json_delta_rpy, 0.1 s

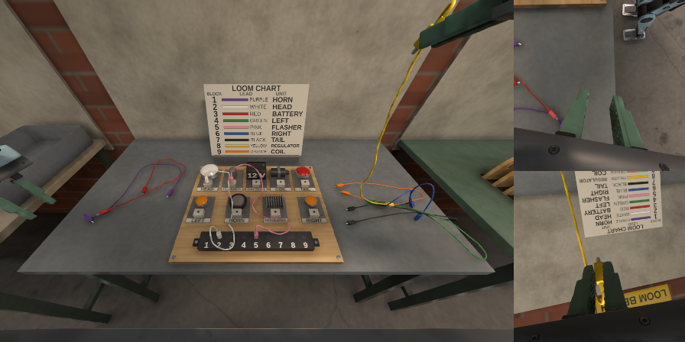R 465 -236 513, 82 21 -53, -25 97 0, 11. L 389 468 233, -7 -29 -95, -96 26 -1, 28. Base. Head 0 45. Camera 183 0 544, 71 0 -70, 0 -100 0

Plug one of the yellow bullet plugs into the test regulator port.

{"right": {"position": {"x": 2.7, "y": 18.4, "z": -21.9}, "rotation": {"roll": -0.5, "pitch": 1.9, "yaw": -2.2}, "grip": 0.00}}
